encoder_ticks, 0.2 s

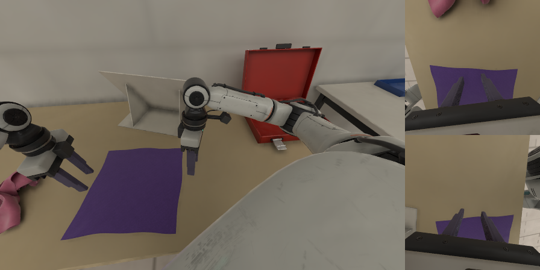R joints 54 50 -52 117 80 -103 15, 388 -206 69, -6 13 -99, -69 71 14, 51. L joints 70 15 -59 65 65 -102 -73, 563 102 63, -3 -8 -100, 91 -42 0, 52. Torso joints 383. Base. Head -38 45. Camera 135 -51 505, 56 -44 -70, -62 -79 0
2659,2617,1457,3374,2962,879,2214,51,2840,2216,1380,2790,2790,890,1222,52,383,0,0,2048,1616,2555

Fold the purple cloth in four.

2754,2510,1321,3339,2909,885,2231,52,2848,2177,1336,2748,2760,917,1125,52,382,0,0,2048,1617,2555
